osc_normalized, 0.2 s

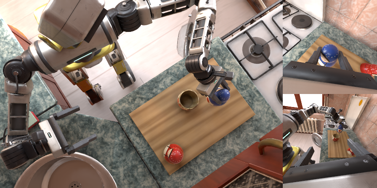R 342 -84 350, -1 93 -37, 93 14 33, 110. L 479 412 206, 67 36 -65, 47 -88 0, 54. Base. Camera 433 79 1065, -12 6 -99, 47 88 0

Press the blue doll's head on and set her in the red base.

[0.000, 0.000, 0.000, 0.000, 0.000, 0.000, -1.00, -0.092, -0.193, 0.123, 0.000, 0.004, 0.023, 0.20, 0.000, 0.000, 0.000]
